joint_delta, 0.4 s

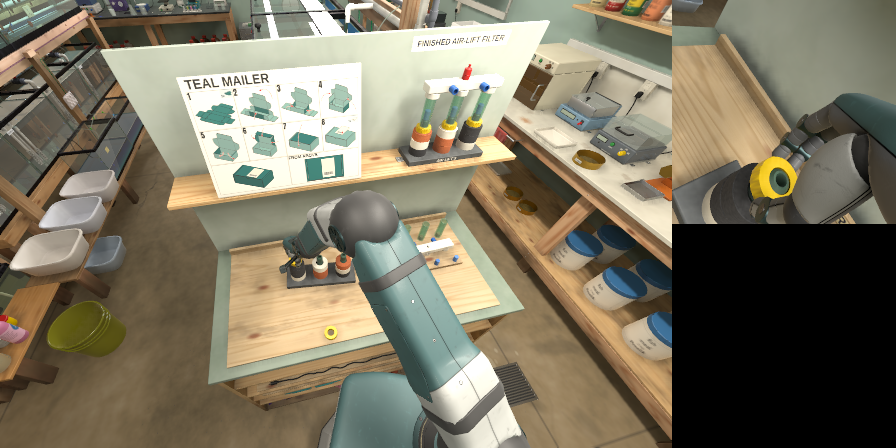R joints -46 52 98 -7 0, 476 451 1022, 0 0 -100, 70 72 0, 37, tips 16 21 124, 21 73 125, 4 74 125. Torso joints 860. Base. Head 14 49. Camera 15 191 1808, 63 15 -76, 23 -97 0

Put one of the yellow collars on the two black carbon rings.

R503519494485541485t501515497i499492498m501496499 B500500500
